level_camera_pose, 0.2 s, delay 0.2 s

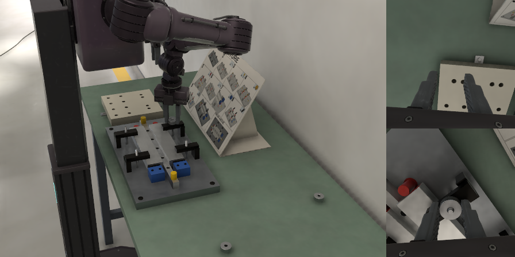R -71 871 1552, 0 100 0, 97 0 -23, 28. L -146 796 1905, 1 100 0, 33 0 -94, 36. Base. Camera 963, 0 50 86, 100 0 0
R482718638500600500597500477028 L464699726501600500533500406036 B500500500

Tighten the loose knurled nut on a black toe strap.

R482718638500600500597500475042
